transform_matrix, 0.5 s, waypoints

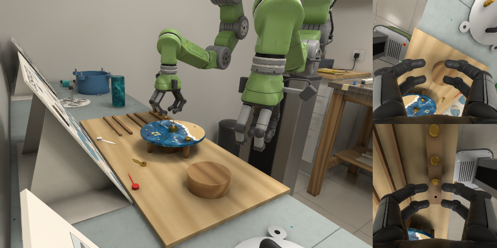R 392 -110 49, 0 0 -100, -100 2 0, 23, tips 18 -19 131, 18 19 131, -18 19 131, -18 -19 130. L 451 352 127, 0 0 -100, 91 41 0, 33, tips 18 25 131, 18 -25 131, -18 -25 130, -18 24 131. Base. Camera 851 661 340, -54 -76 -35, -83 56 6
right matrix: -0.020 -1.000 -0.003 0.392 -1.000 0.020 0.001 -0.110 -0.001 0.003 -1.000 0.049; gripper: 0.023; thumb: 0.018 -0.019 0.131; index: 0.018 0.019 0.131; middle: -0.018 0.019 0.131; ring: -0.018 -0.019 0.130
left matrix: -0.415 0.910 -0.002 0.451 0.910 0.415 -0.002 0.352 -0.001 -0.002 -1.000 0.127; gripper: 0.033; thumb: 0.018 0.025 0.131; index: 0.018 -0.025 0.131; middle: -0.018 -0.025 0.130; ring: -0.018 0.024 0.131
base: 0.000 0.000 0.000

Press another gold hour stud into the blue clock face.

right matrix: -0.020 -1.000 -0.003 0.391 -1.000 0.020 0.001 -0.107 -0.001 0.003 -1.000 0.027; thumb: 0.018 -0.020 0.131; index: 0.018 0.019 0.130; middle: -0.018 0.018 0.131; ring: -0.018 -0.018 0.130
left thumb: 0.018 0.024 0.131; middle: -0.018 -0.025 0.131
